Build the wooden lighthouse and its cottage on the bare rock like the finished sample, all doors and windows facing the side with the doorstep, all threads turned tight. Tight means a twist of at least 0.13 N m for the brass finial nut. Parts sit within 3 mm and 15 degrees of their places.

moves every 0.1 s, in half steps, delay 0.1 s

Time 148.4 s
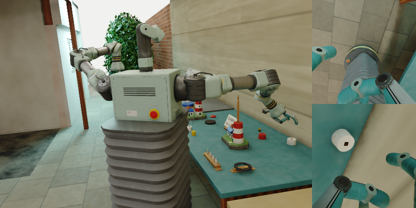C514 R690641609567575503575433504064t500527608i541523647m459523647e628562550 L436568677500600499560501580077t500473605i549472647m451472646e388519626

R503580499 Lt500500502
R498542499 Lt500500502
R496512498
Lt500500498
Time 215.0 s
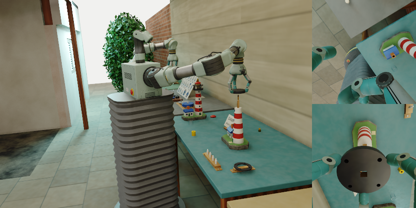C514 R616578615500600500412500548077t500453646i540523646m459524647e569535564 L535568808499600500599501514076t500474604i549472647m451472646e465519805

hold
Lt500500501
R496496501 Lt500501498
Lt500501497
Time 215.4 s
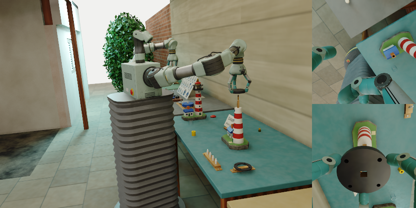C514 R616578615500600500413500548077t500453646i540523646m459524647e569535564 L535568808499600500599501514077t500473606i549472647m451472646e465519805

hold
hold
hold
R497500486500498500500
R497506474501494502500 Lt500500501
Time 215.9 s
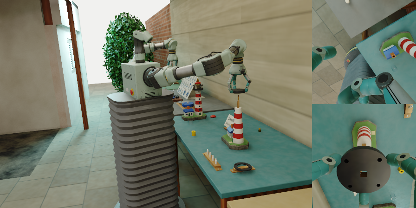C514 R616578615500600500412500548077t500453646i540523646m459524647e569535564 L535568808499600500599501514076t500474603i549472647m451472646e465519804

R497518474i484494497m517494497
R496528484500494500500 Lt500499501
R496538495500494500500 Lt500499502
R497540499
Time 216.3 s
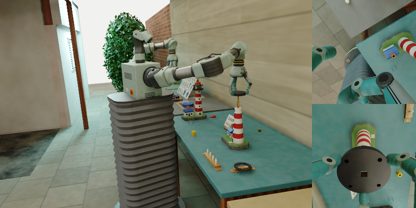C514 R615583612500600500411500545078t500453646i540523646m459524647e568538561 L535568807499600500599501514077t500473605i549472647m451472646e465519805

R496540501500496500500 Lt500500502
R498540501500496500500
R496544501500494500500 Lt500501498
R497550499502494499500
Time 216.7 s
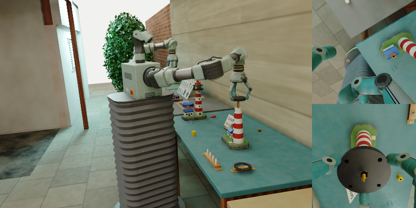C514 R615592612499600500409499542078t500453646i540523646m459524647e568541561 L535568808499600500599501514076t500474605i549472647m451472646e465519804

R496554499501494497500 Lt500500497
R496554499500494500500 Lt500500499
R496536501
R496516501500498500500
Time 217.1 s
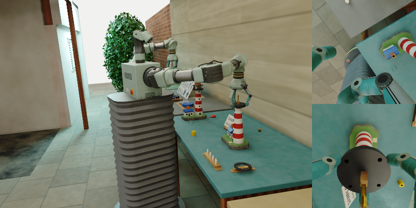C514 R615600612499600500408499539078t500453646i540523646m459524647e568545560 L535568808499600500599501514076t500474604i549472647m451472646e465519804

Lt500500501
hold
Lt500500501
Rt500507499i487495498m512495498 Lt500500502
Rt500502500i496498500m504498500
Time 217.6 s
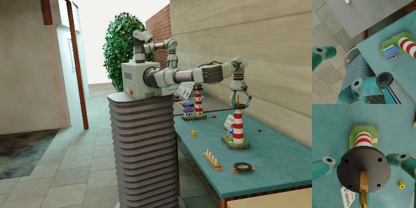C514 R615600612500600500408500539078t500453646i540523646m459524646e567545560 L535568808499600500599501514076t500474605i549472647m451472646e465519804

Rt500499500i501500500m499500500
Rt500498500i502501500m498501500 Lt500500498
Rt500497500i503502500m498502500 Lt500500497
R497498499t500496500i503503500m497503500
Rt500494500i506504500m495503500
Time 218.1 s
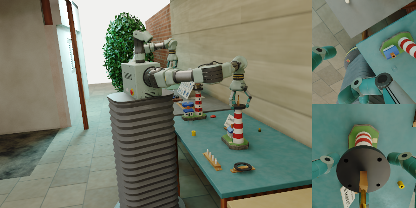C514 R615600612500600500408500539086t500448646i544525646m456526647e567545560 L535568808499600500599501514076t500474603i549472647m451472646e465519804

hold
Ri503502500 Lt500500501
hold
R498492501 Lt500500501
R498462501 Lt500500501
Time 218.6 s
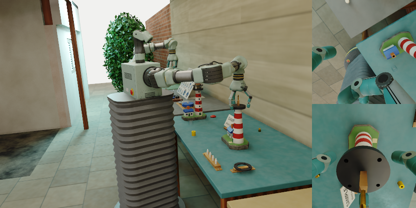C514 R615600612500600500408500539094t500444646i548528646m452527647e567545559 L535568808499600500599501514076t500474604i549472647m451472646e465519804

R498426501 Lt500500502
R498388501 Lt500500502
R497370499
R497366499 Lt500500498
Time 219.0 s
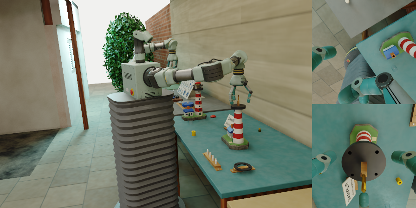C514 R615587612500600500408500539094t500444646i548528646m452527647e568539561 L535568808499600500599501514076t500474606i549472647m451472646e465519804

R496378499 Lt500500497
R496418501
R498458501
R497488499
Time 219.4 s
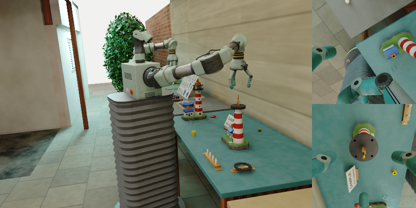C514 R615568612500600500408500539094t500444646i548528646m452527647e568531564 L535568808499600500599501514076t500474603i549472647m451472646e465519804

Lt500500501
hold
R494502502500498500500t500505500i496497500m504498500 Lt500500501
R479520518500492500500t500513500i489493500m511494500 Lt500500502
R461544538500486500500
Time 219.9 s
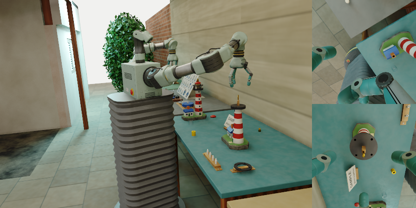C514 R615569612500600500408500539090t500447646i546527646m454527647e568531564 L535568808499600500599501514076t500474604i549472647m451472646e465519804

R440568556500480500500t500512500i489494500m510494500 Lt500500502
R429582567500476500500t500511500i490494500m510494500
R424590571500474500500t500511500i490494500m510494500 Lt500500498
R422592573500474500500t500501500i498499500m502499500 Lt500500497
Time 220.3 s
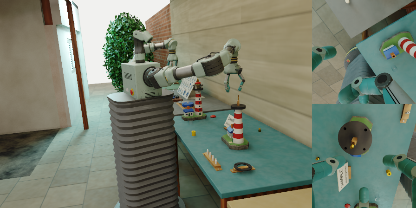C514 R604583623500600499403500525056t500465646i531518646m468518647e569538563 L535568808499600500599501514076t500474606i549472647m451472646e465519804

R420592574502474499500t500505499i494496498m507496498
R420592574503472501500t500502500i499500500m501499500e530532530
R420590574503472501500t500505499i494497499m506496499e533528539
R420590574503472501500t500501501i499500501m501499501
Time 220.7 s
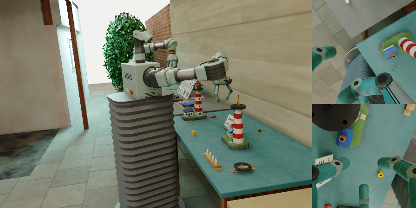C514 R592598634500600499401500511048t500468646i528516646m472516646e574544568 L535568808499600500599501514076t500474604i549472647m451472646e465519805

R422592571500474500500t500502500i498499500m503499500 Lt500500501
R422592573502474499500t500506499i493496498m507496498
R422592573502474499500t500502500i498499500m502499500 Lt500500502
R422592573503474501500t500505499i494496499m507496498 Lt500500502
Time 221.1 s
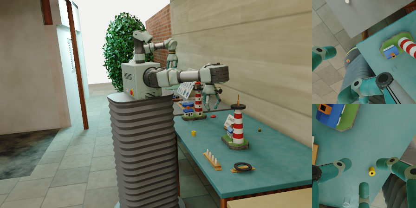C514 R577616649500600499400500492037t500473646i522513645m478513645e582551580 L535568808499600500599501514077t500473605i549472647m451472646e465519804

R422592571501472502500t500497501i503502502m496502502 Lt500500502
R422592571501472502500m496502501
R424594571502474499500 Lt500500498
R430594564502476499500i502501500 Lt500500497
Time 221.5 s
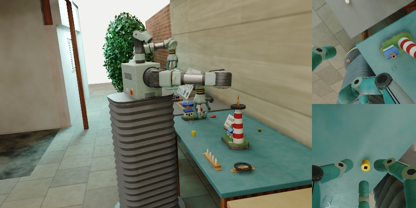C514 R565631660500600499402499478041t500471646i524514647m475514646e589563598 L535568808499600500599501514076t500474607i549472647m451472646e465519804

R449590546502482499500
R469580526
R486554507
hold
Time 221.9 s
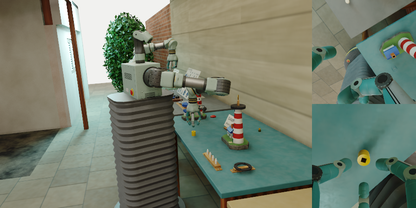C514 R557646668500600500405500468044t500470647i525515646m474515646e590574608 L535568808499600500599501514077t500473604i549472647m451472646e465519804

Lt500500501
R501498497
Lt500500502
R499502498 Lt500500502
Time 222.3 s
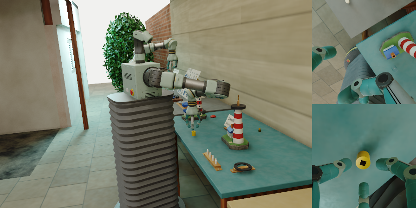C514 R557648668500600500405500468044t500470647i526515646m474515646e589575608 L535568808500600500599501514077t500473605i549472647m451472646e465519804

R499518498 Lt500500502
R501538496
R501548496 Lt500500498
R499544496 Lt500500497
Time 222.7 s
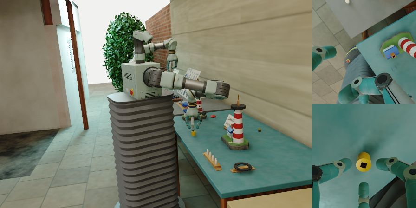C514 R557653668500600500405500468044t500470647i526515646m474515646e588578608 L535568808500600500599501514077t500473607i549472647m451472646e465519804

R499528496
hold
R499502498
Lt500500501
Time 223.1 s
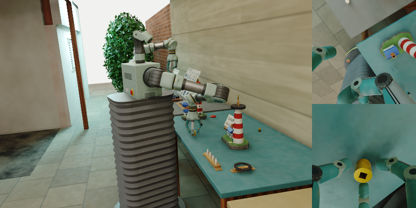C514 R557658668500600500405500468044t500470647i526515646m474515646e588581608 L535568808499600500599501514077t500473604i549472647m451472646e465519804

hold
Lt500500501
Lt500500501
Lt500500502
R499498498 Lt500500502
hold
Lt500500498
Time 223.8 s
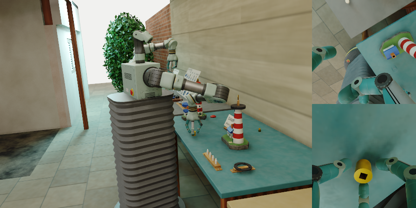C514 R557658668500600500405500468044t500470647i526515646m474515646e588581608 L535568808499600500599501514076t500474604i549472647m451472646e465519804

Lt500501497
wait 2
Rt500505500i496498500m504498500
hold
Rt500505500i496498500m504498500
Rt500505500i496498500m504498500 Lt500499501
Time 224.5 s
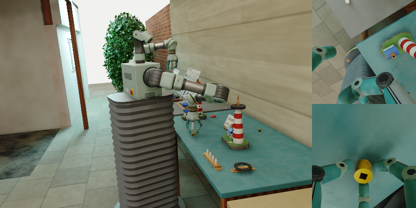C514 R557658668500600500405500468034t500475647i522513646m478513646e588581608 L535568808499600500599501514076t500474604i549472647m451472646e465519804

Rt500505500i496498500m504498500 Lt500499502
Rt500505500i496497500m504498500
Rt500505500i496497500m504498500
Rt500505500i496497500m504497500 Lt500500498
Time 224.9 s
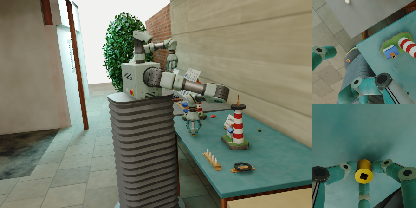C514 R557658668500600500405500468025t500481647i518510647m481511647e588581608 L535568808499600500599501514077t500473605i549472647m451472646e465519804

Rt500501500i499500500m501499500 Lt500501497
Rt500504498i495497497m506496497
Rt500508495i489494494m511493494
Rt500512494i486492492m514492492
R499482498t500511495i487493493 Lt500500501
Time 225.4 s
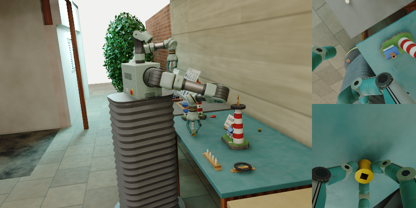C514 R557658668500600500405500468023t500481646i517510646m482510646e588581608 L535568808499600500599501514076t500474603i549472647m451472646e465519804

R499456498e510464503
R504418494e513440495
R513388484500502500500 Lt500499501
R529374468500506500500 Lt500499502
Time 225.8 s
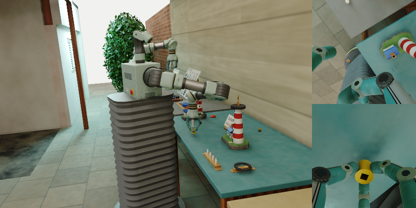C514 R558649668500600500405500469022t500482646i517510646m483510646e589572606 L535568808499600500599501514076t500474604i549472647m451472646e465519804

R548378446500512500500
R566390429500516500500
R576398421498516501500 Lt500501498
R579400420498516501500
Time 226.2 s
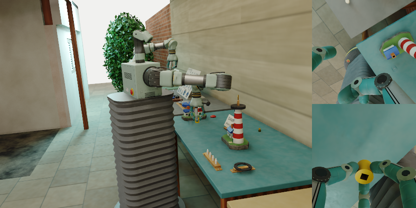C514 R568626657500600500403500477022t500482646i517510646m483510646e587558590 L535568808499600500599501514077t500473605i549472647m451472646e465519805

R579400420500518500500
R577402421500518500500
R577402421500518500500
R578402422498518501500
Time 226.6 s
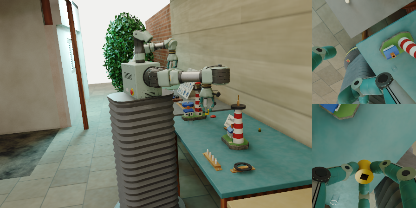C514 R581611645500600500401500486022t500482646i517510646m483510646e578548573 L535568808499600500599501514076t500474604i549472647m451472646e465519805

R578400422500518500500 Lt500500501
R577402421500518500500
R579402420500518500500 Lt500499501
R577402421498518501500 Lt500499502
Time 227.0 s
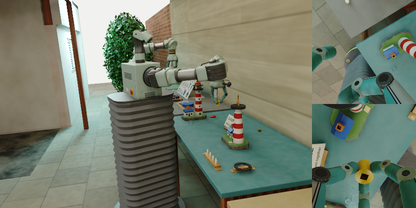C514 R595594632500600501400500497022t500482646i517510646m483510646e571541564 L535568808499600500599501514076t500474604i549472647m451472646e465519805

R577402421497516499500
R573408426497516499500
R567418433497514499500 Lt500501498
R553448447497512499500 Lt500501497
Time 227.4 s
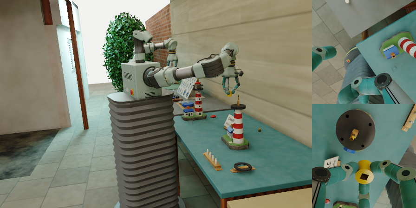C514 R610576617499600501400499508022t500482646i517510646m483510646e568535563 L535568808499600500599501514077t500473606i549472647m451472646e465519805

R538488463497508499500
R520514478499506498500
R509516488
R501506496
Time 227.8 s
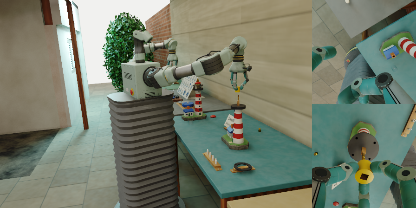C514 R615576612499600500401499512022t500482646i517510646m483510646e568535562 L535568808499600500599501514076t500474603i549472647m451472646e465519805

hold
Lt500500501
hold
Lt500499502
Lt500499502
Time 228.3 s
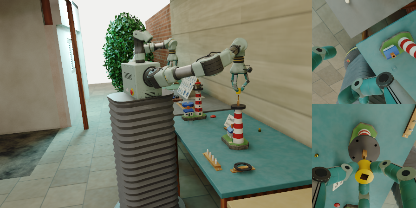C514 R616576612500600500401500512022t500482646i517510646m483510646e568535562 L535568808499600500599501514076t500474605i549472647m451472646e465519805

R496498501 Lt500499502
Lt500500501
Lt500501498
Lt500501497
hold
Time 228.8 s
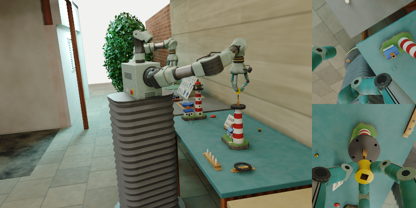C514 R615576612500600500401500512022t500482646i517510646m483510646e568535562 L535568808499600500599501514076t500474604i549472647m451472646e465519805

hold
R497510499e501498502
R497522499502500499500
R497532499 Lt500500501
R497534499
